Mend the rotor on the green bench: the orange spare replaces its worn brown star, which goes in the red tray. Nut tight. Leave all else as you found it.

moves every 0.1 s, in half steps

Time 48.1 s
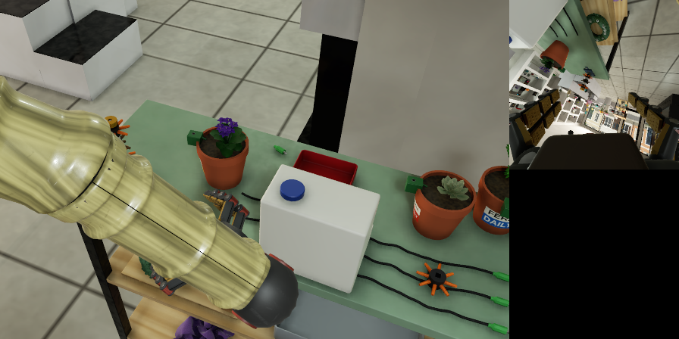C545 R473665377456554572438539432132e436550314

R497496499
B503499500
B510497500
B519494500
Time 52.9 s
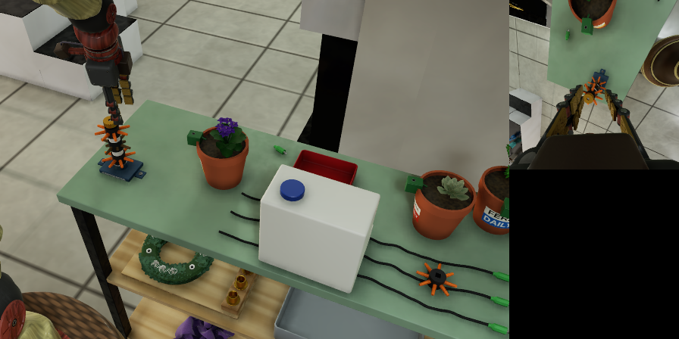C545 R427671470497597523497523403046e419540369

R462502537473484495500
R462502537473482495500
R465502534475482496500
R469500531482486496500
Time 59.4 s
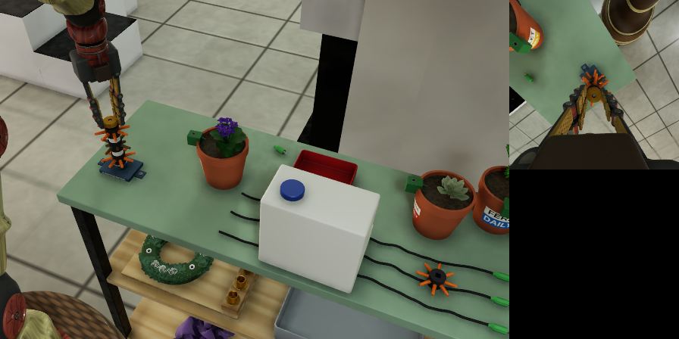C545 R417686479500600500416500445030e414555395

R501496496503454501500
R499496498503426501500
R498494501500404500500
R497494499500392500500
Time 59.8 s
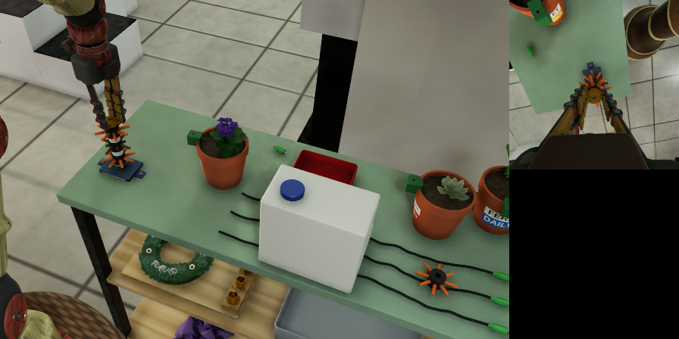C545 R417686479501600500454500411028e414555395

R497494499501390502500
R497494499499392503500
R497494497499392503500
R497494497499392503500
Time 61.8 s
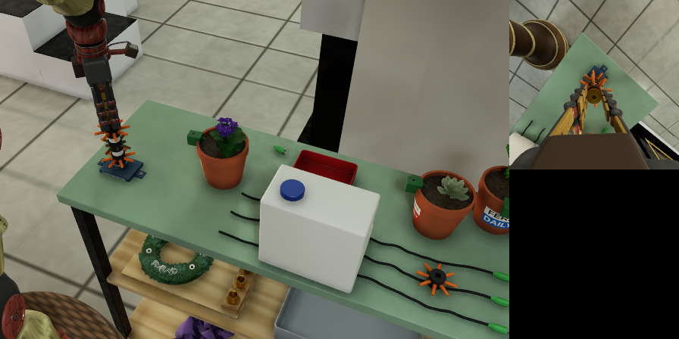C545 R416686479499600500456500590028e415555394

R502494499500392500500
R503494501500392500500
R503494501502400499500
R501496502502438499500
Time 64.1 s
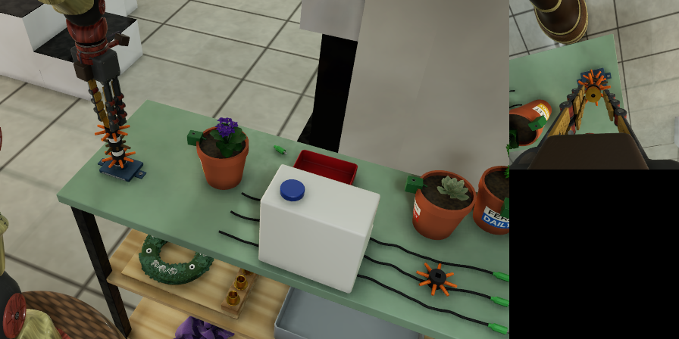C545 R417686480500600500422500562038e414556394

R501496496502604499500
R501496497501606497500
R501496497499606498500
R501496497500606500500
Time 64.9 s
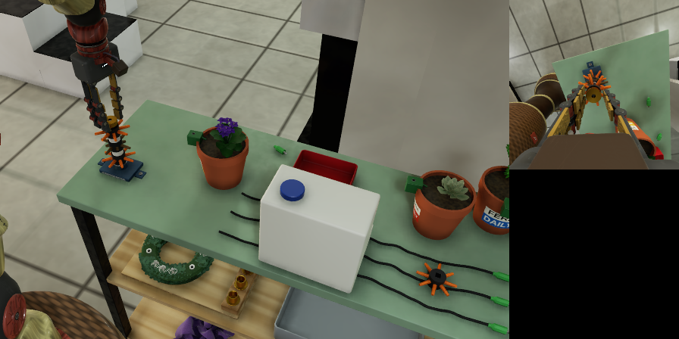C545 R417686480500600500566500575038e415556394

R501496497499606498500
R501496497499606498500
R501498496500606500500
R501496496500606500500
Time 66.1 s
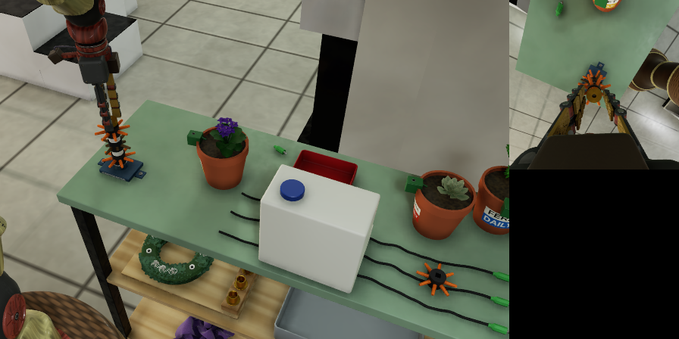C545 R417686479500600500500500400038e414556394

R499496496500606500500
R499496496500606500500
R501496497499606498500
R501496497499606498500
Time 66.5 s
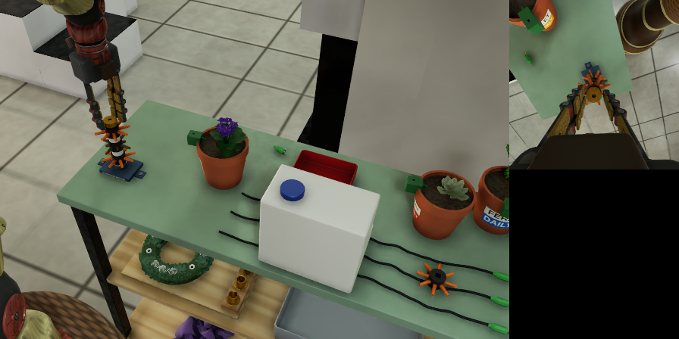C545 R417686479500600500428500431038e414556394

R499496498500606500500
R499496498502600499500
R501496497502562499500
R501496496500520500500
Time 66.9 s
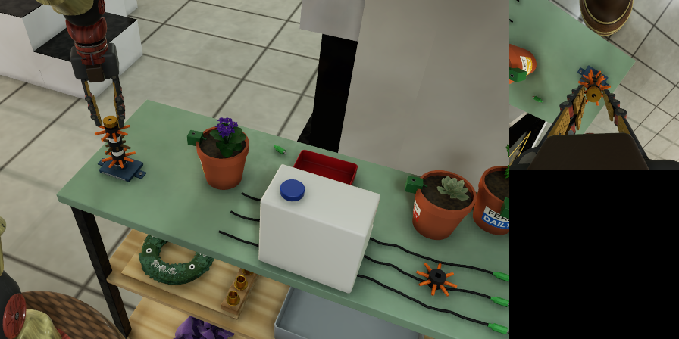C545 R416686480500600500402500482038e414556393

hold
R501498497500500500500
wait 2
R501496497500500500487
hold
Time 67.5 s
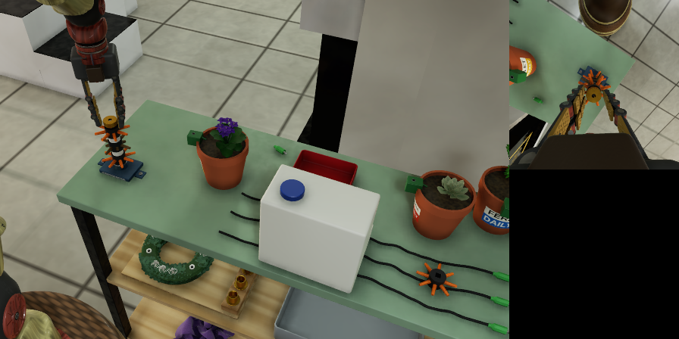C545 R417686480500600500402500482038e414556394

hold
R501496496500496500500
R501496496500478500500
R501496496500454500500
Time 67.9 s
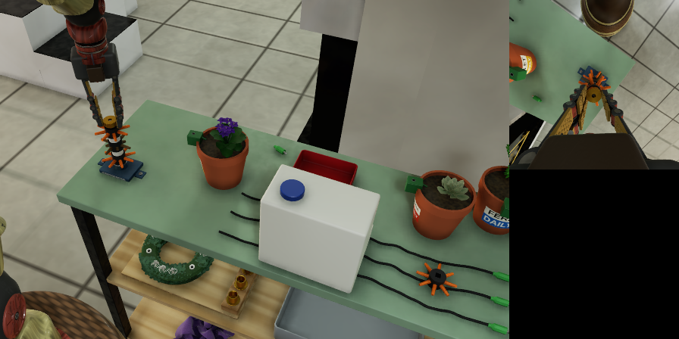C545 R417686479500600500403500475030e414556394

R501496496500426500500
R501496496501404502500
R501496497501394502500
R503496497501394502500
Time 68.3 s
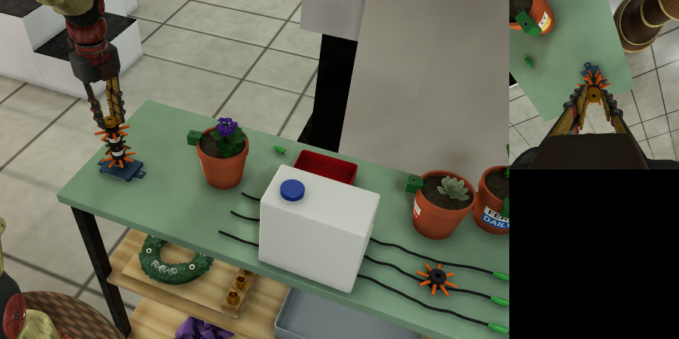C545 R417686479500600500439500421029e414556393

R503496497501394502500
R501496497500394500500
R501496497500394500500
R501496497500394500500
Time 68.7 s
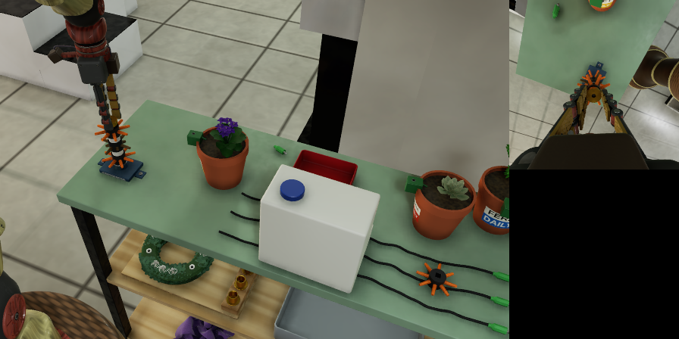C545 R417686479500600500515500401029e414556393

R502494499501392502500
R502494499501392502500
R502494499500394500500
R502494499500394500500
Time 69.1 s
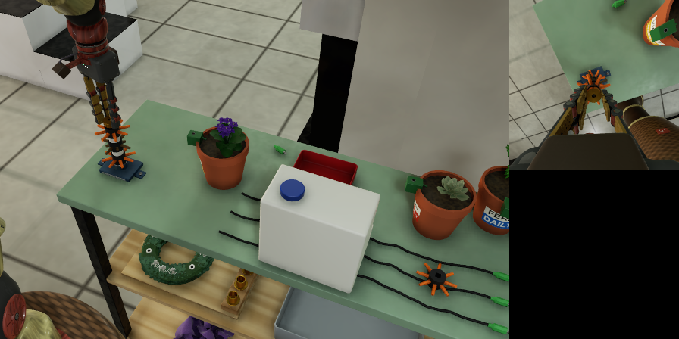C545 R417686479500600500582500443029e415556393

R502494499501394502500
R502494499503394501500
R499494498503394501500
R499494498501392502500
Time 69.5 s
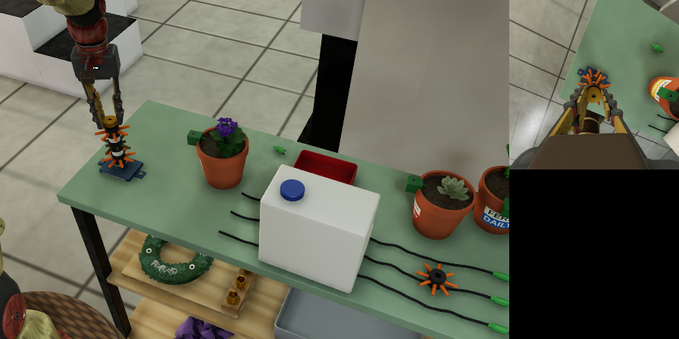C545 R417686479500600500598500519029e415556393

R499494498500392500500
R499494498501394502500
R499494498501394502500
R499494498501394502500
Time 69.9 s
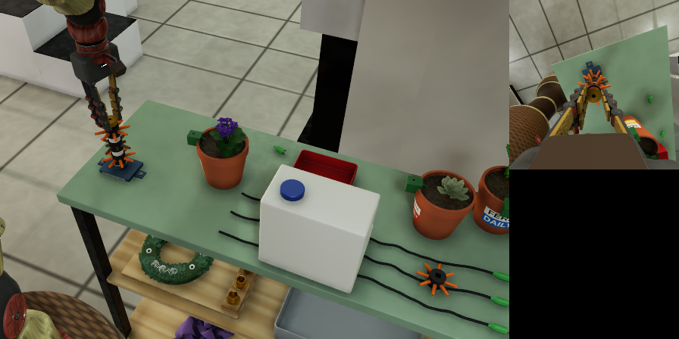C545 R417686480500600500553500585029e414557393

R499494498501394502500
R499494498501394502500
R499494498501392502500
R499494498500392500500
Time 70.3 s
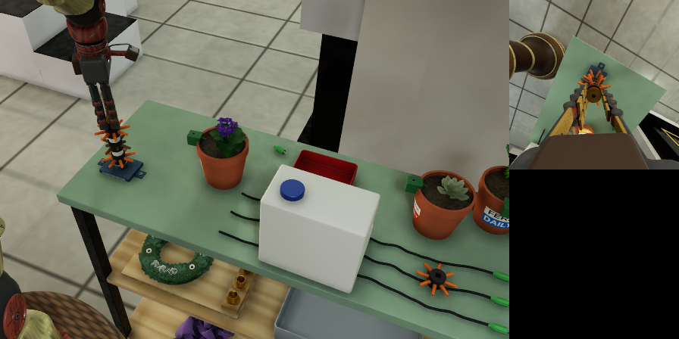C545 R417686480500600500476500597029e414557393

R499494498500394500500
R501494496501394502500
R501494496501394502500
R501494496501400502500
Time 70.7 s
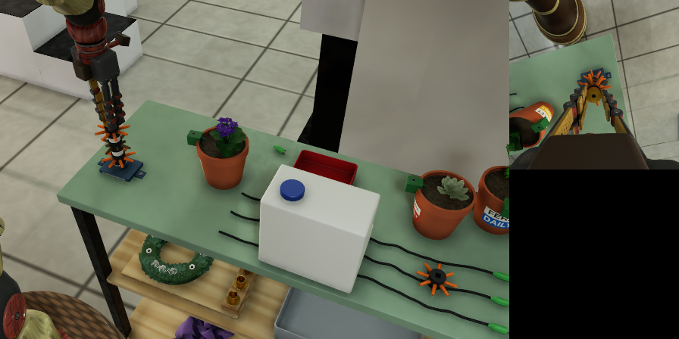C545 R417686480500600500413500550029e414557393

R501494497501438502500
R501494497500478500500
hold
Re501494515
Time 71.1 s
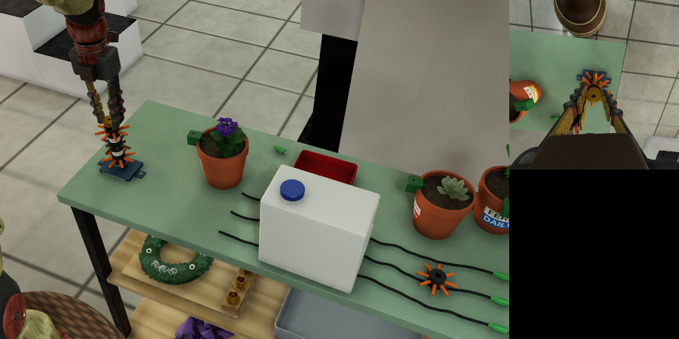C545 R417686480500600500403500523029e414557393

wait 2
R501494497500500500510
R501494497500500500509
hold
R501494497502504499500
R501494497502522499500
R501498496500546500500
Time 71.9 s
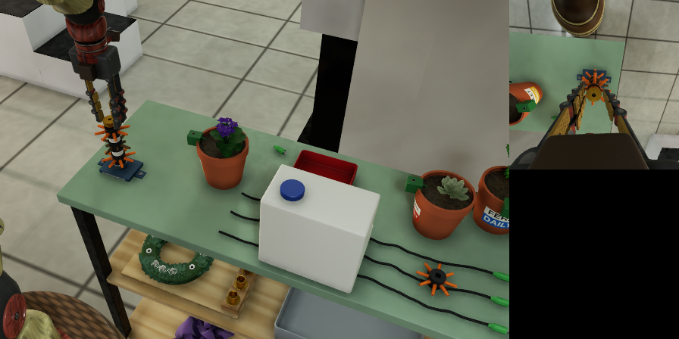C545 R417685480500600500405500530038e414556393

R501500496500574500500
R501500497500596500500
R501498497500604500500
R501496497500606500500
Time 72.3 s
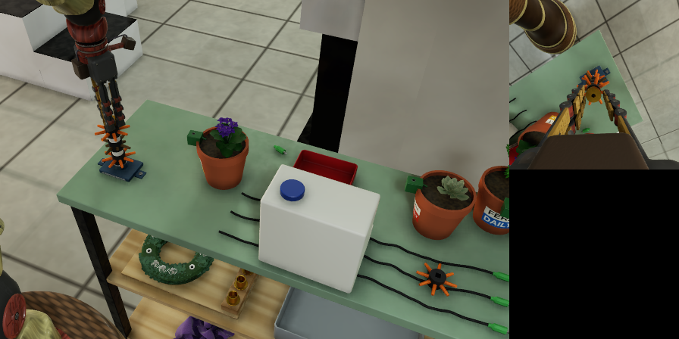C545 R417685480500600500444500583038e414557393

R501496497499606498500
R501496497499606498500
R501498496500606500500
R501498496500608500500
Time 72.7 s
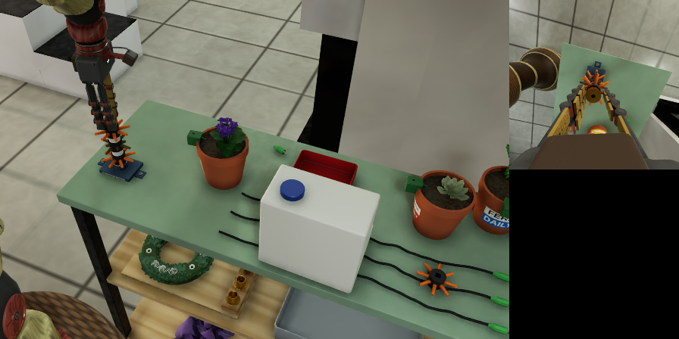C545 R417686480500600500520500598038e414557393

R503496497500608500500
R501496497499606498500
R501496496499606498500
R501498496500606500500
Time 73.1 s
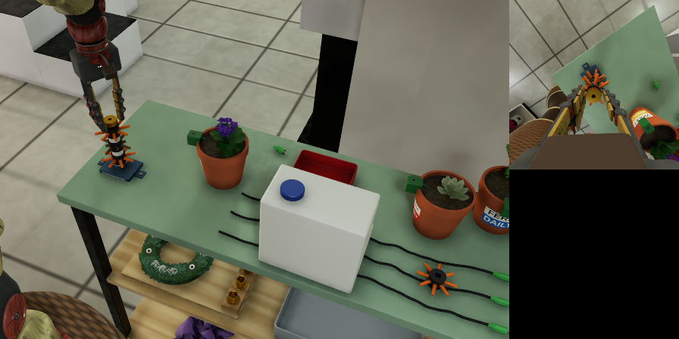C545 R417686480500600500585500552038e414557393

R501496496500606500500
R501496497500606500500
R501496497501606497500
R501496496499606498500
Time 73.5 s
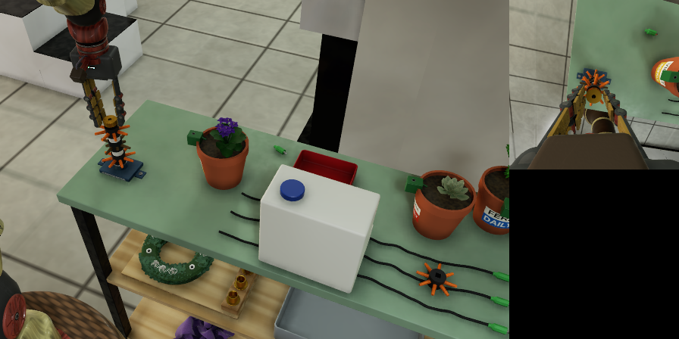C545 R417686480500600500597500475038e414557393

R501496496500606500500
R501496497502606499500
R501496497500608500500
R499494496500608500500
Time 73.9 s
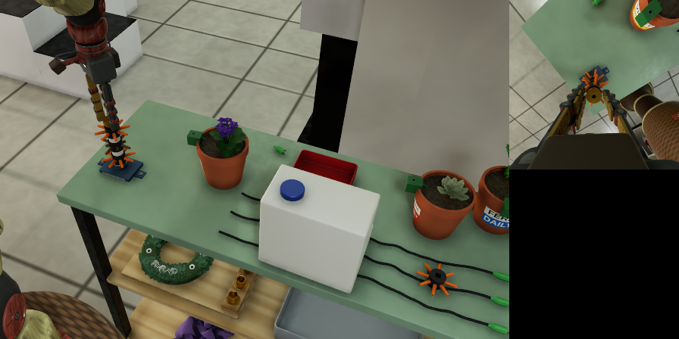C545 R417686479500600500548500412038e415557393

R499496496500606500500
R499496496499606498500
R501496497499606498500
R501496497502606499500
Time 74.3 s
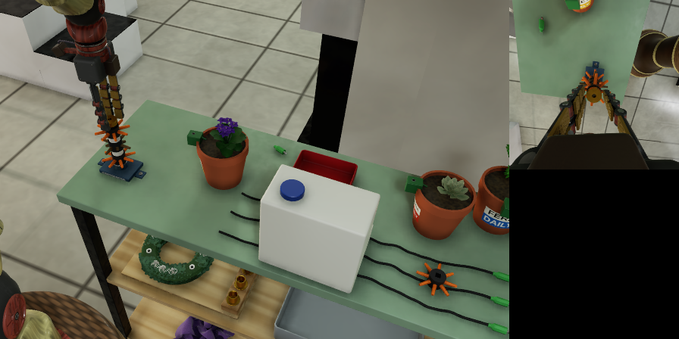C545 R417686479500600500470500405038e414557393

R501496497502606499500
R501496496500606500500
R499496498500606500500
R499498498499600498500
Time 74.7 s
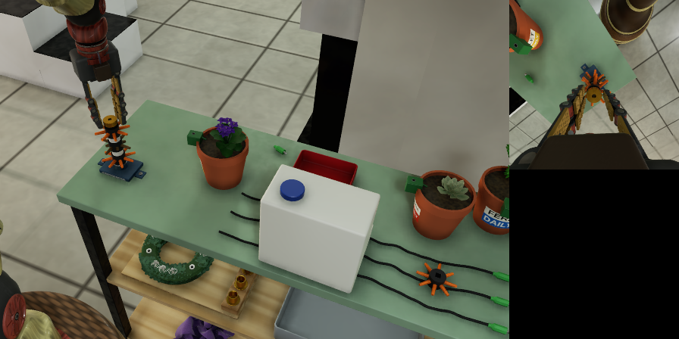C545 R417685479500600500410500456038e415557393

R499496498499562498500
R501496496
hold
hold
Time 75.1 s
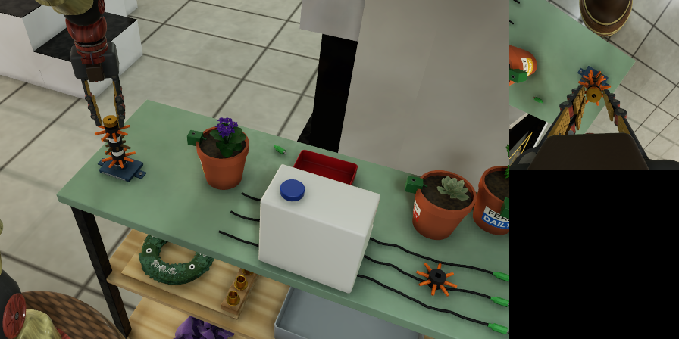C545 R417685479500600500402500482038e414557393

hold
hold
R501498497500500500487
hold
hold
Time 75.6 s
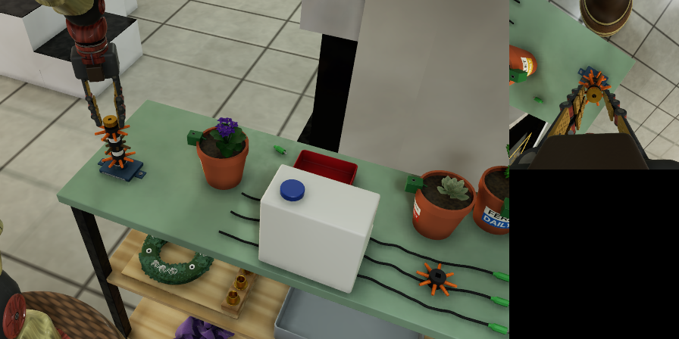C545 R417686480500600500402500481038e414557393

R499496498503496501500
R499496496503478501500
R501496496500454500500
R501496496500426500500
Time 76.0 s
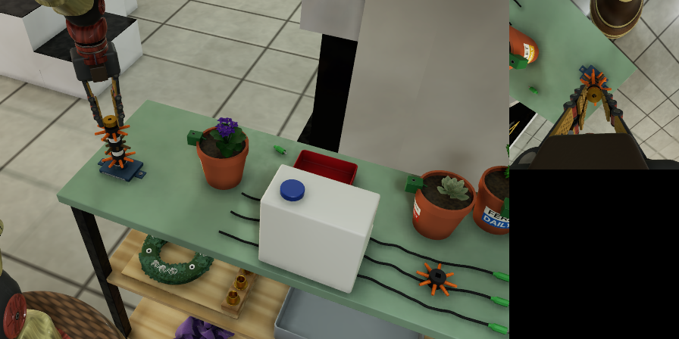C545 R417686480500600500409500458029e414557393

R501496496500404500500
R501496496501396502500
R501496496501394502500
R502494495500394500500
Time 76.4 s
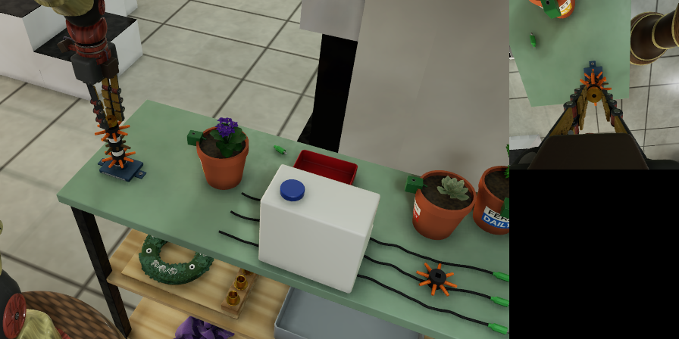C545 R417686479500600501466501406029e414557392

R503494497500394500500
R503494497500392500500
R503494497500392500500
R503494497500394500500
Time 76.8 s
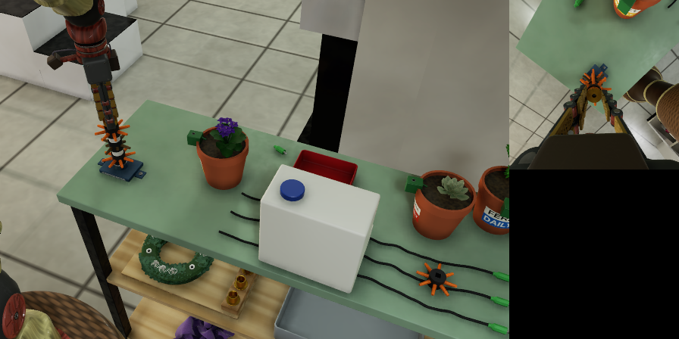C545 R417686479500600501545500411029e414557392

R504494499500394500500
R504494499500394500500
R504494499500394500500
R504494499500394500500
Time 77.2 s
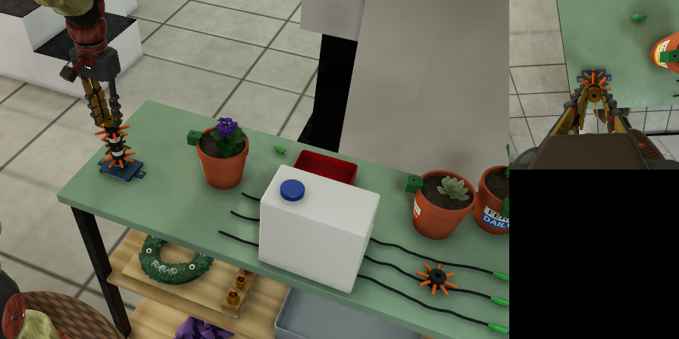C545 R417686479500600500595500470029e414557392

R502494499500394500500
R502494499500392500500
R502494499501392502500
R503494501501394502500
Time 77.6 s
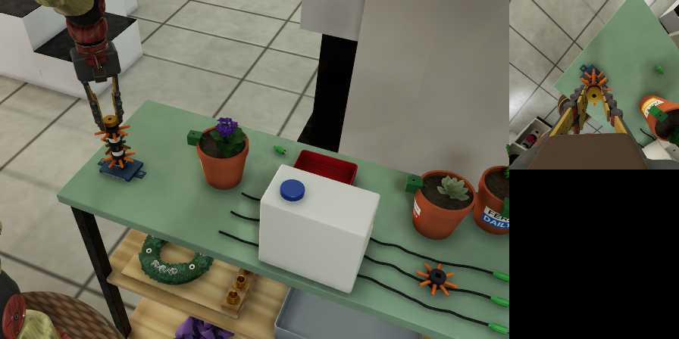C545 R417685479500600500587500549029e415557392

R503494501500394500500
R500494500500394500500
R500494500501394502500
R500494500501394502500
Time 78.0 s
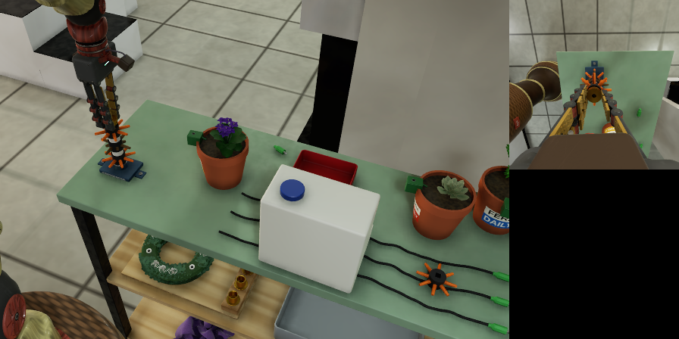C545 R417685479500600500526500597029e415558393

R500494500503392501500
R500494500503392501500
R500494500501394502500
R499494498501394502500
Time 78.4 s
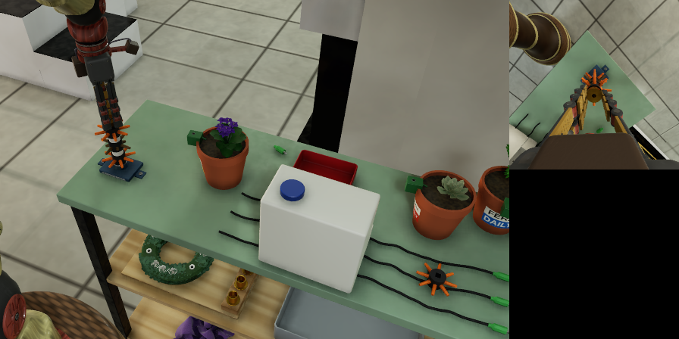C545 R417685480500600499448501585029e414558393

R499494498503394501500
R499494498503394501500
R499494498501400502500
R499494498501438502500
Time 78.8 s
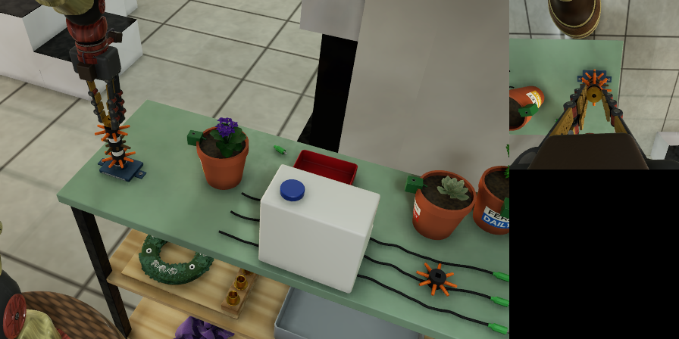C545 R417685480500600499404500527029e414558393

R499494498503478501500
Re501498515
hold
hold
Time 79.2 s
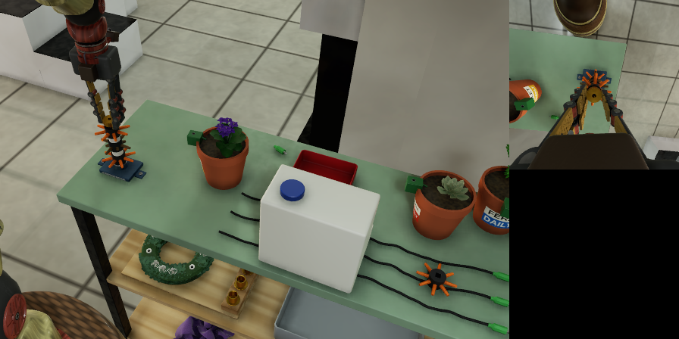C545 R417685480500600500403500523029e414557393

R499494498500500500510
hold
hold
R499494498501506502500
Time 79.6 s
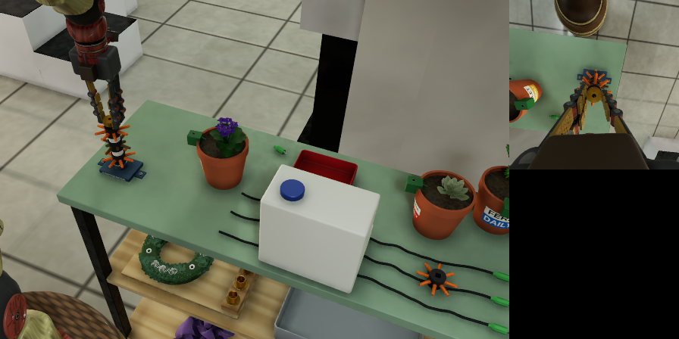C545 R417685480500600500403500523029e414557393

R499494498500524500500
R501496496500546500500
R502498495500574500500
R502498495500596500500
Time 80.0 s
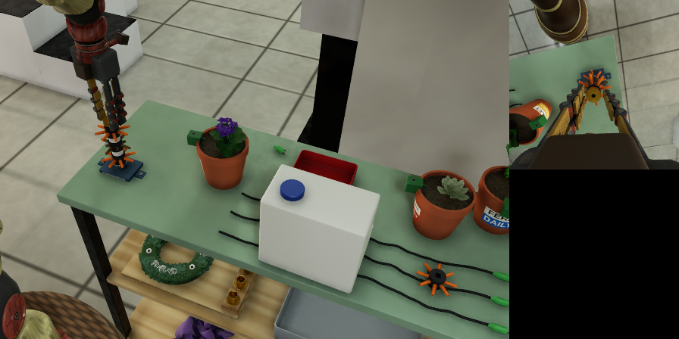C545 R417685480500600500421500562039e414557393

R503498497500606500500
R501498497499606498500
R501496497499606498500
R501496496501606497500
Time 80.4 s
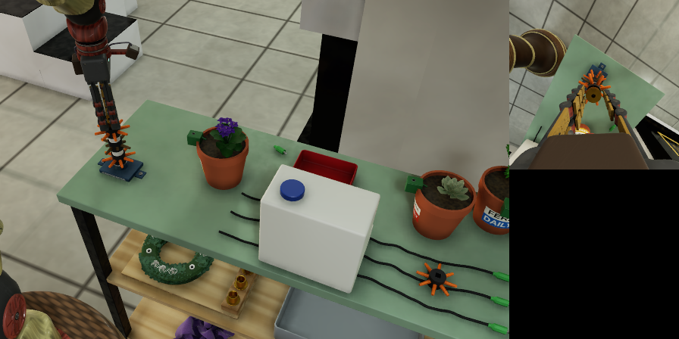C545 R417685480500600500490500600039e414557393

R501496496502606499500
R501496496500608500500
R503496497500608500500
R502496499500606500500
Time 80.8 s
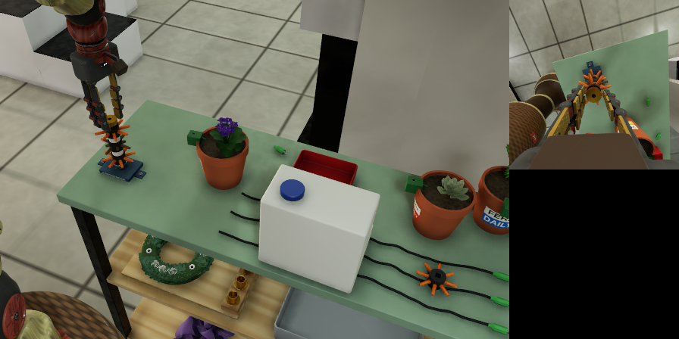C545 R417685480500600500566500576039e415557392

R501496497500606500500
R501496496499606498500
R501496496499606498500
R501496496500606500500
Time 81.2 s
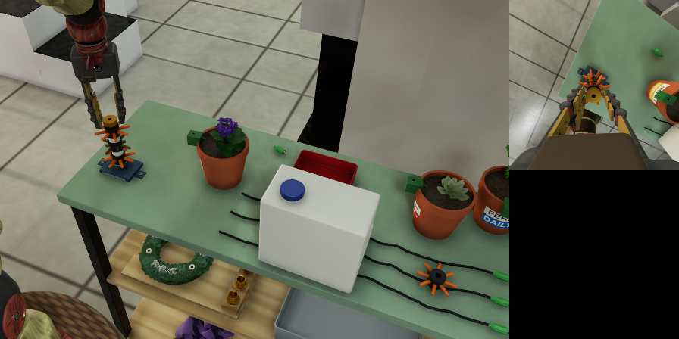C545 R417685479500600500600500505039e414557392

R501496496500606500500
R501496497500606500500
R501496497500606500500
R501498496500608500500
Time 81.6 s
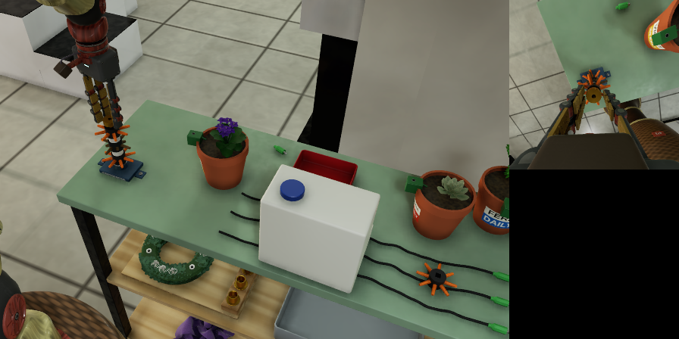C545 R417685479500600500573500431039e415557392

R501496496501608497500
R499496496499606498500
R499496496500606500500
R501498497500606500500
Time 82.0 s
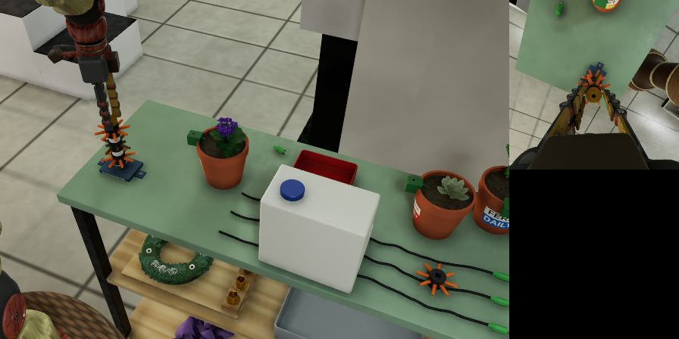C545 R417685479500600500500500400039e414557392

R501496497502606499500
R499496498502606499500
R499496496500606500500
R501496496500606500500
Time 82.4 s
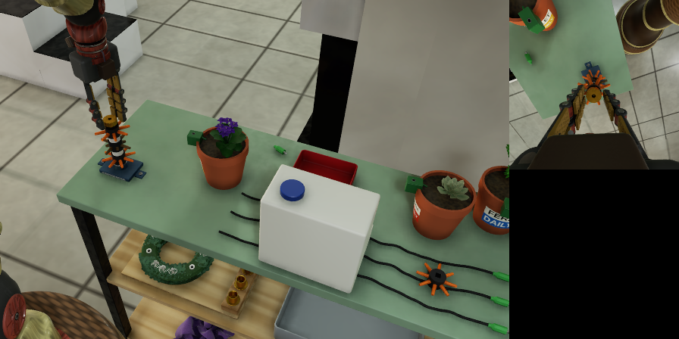C545 R417685479500600500428500431039e414557392

R501496497499608498500
R501496497499600498500
R499496498500562500500
hold
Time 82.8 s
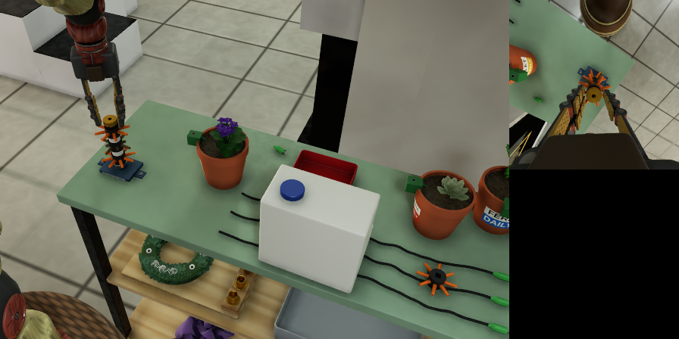C545 R417685479500600500402500482039e414558392

R501496497
hold
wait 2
R501496497502500499487
hold
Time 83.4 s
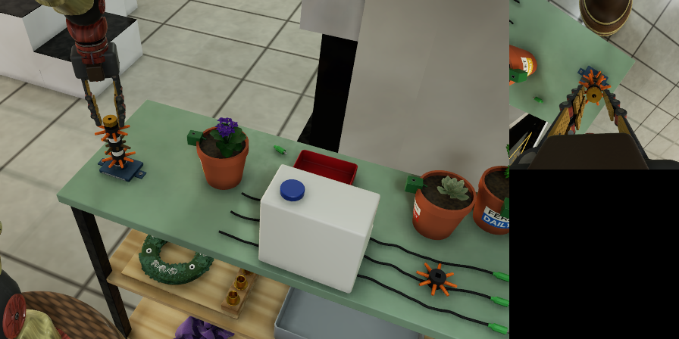C545 R417685480500600500402500482039e414558392

R501496496500500500500
R501496496500496500500
R501496497500478500500
R501496497500454500500
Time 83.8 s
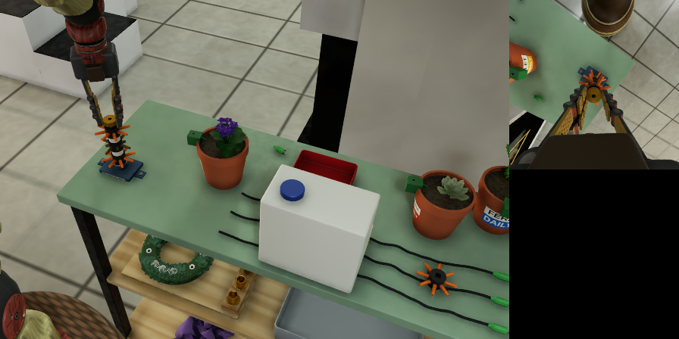C545 R417685479500600500403500475030e414558392

R501496497500426500500
R501496497501404502496
R501496497501396502500
R501496497501394502500
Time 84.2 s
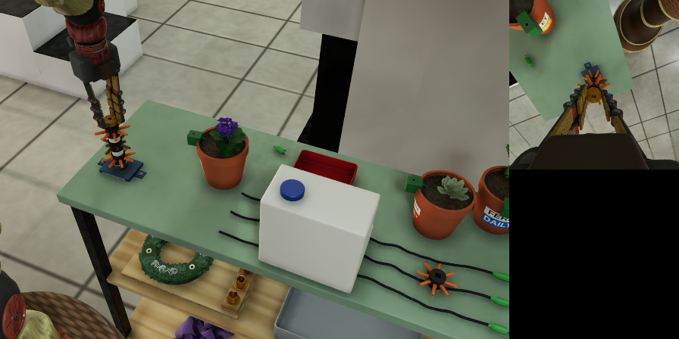C545 R417685479500600500439500421029e414558392

R501496497500394500500
R501496497500394500500
R501496497501394502500
R501496497501394502500
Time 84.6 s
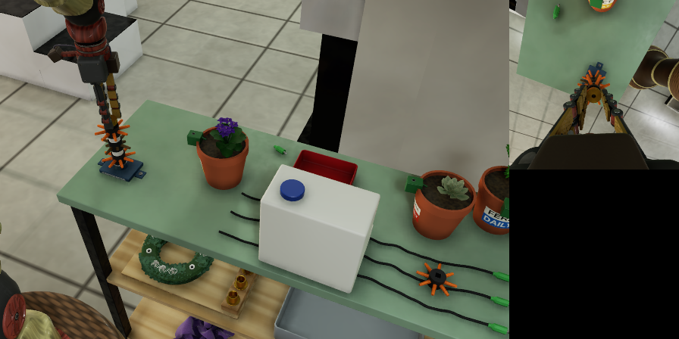C545 R417685479500600500515500401029e414558392

R501496497500394500500
R501496497500392500500
R501496497500392500500
R501496497500394500500
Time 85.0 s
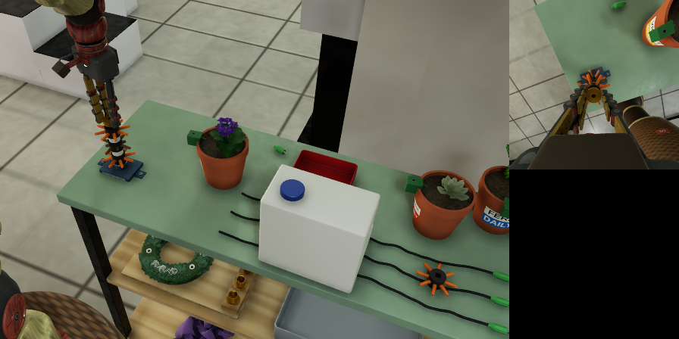C545 R417685479500600500582500443029e414558392

R501496497501394502500
R501496497501394502500
R501494497500394500500
R501494497500394500500
